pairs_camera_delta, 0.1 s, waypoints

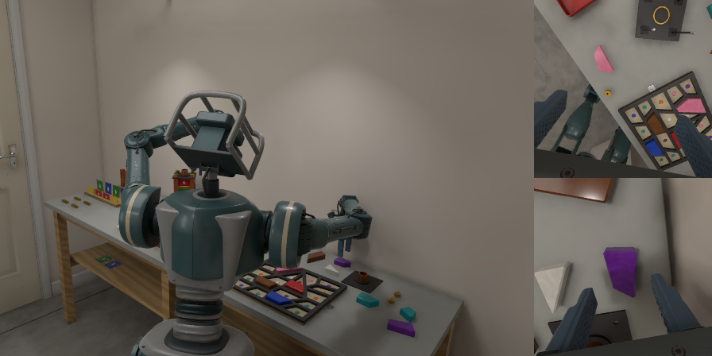R 318 301 1642, -4 97 25, 60 -18 78, 56. L -196 -23 1544, -4 97 26, 99 0 14, 110. Base. Camera 764, 4 -96 -26

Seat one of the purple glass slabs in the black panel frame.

R: position x=+2 y=+4 z=+3 rotation rx=+0.0 ry=+0.1 rz=-0.4 | L: position x=+0 y=+0 z=+0 rotation rx=+0.1 ry=+0.1 rz=+0.1 | base forward=+0 left=-1 turn_left=+0.0
